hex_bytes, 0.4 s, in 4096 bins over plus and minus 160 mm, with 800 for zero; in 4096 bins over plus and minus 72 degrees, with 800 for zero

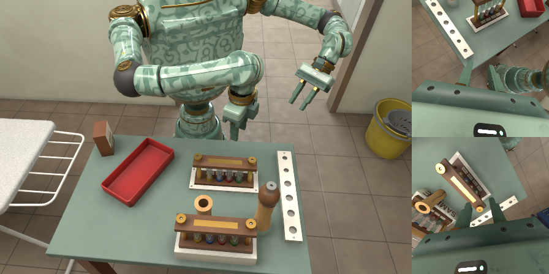R 75 596 549, 0 100 -1, 52 1 85, 39. L 283 635 703, -50 77 -41, -63 0 77, 33. Base. Camera 808, -2 75 66, 100 3 0

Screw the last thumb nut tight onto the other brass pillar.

done
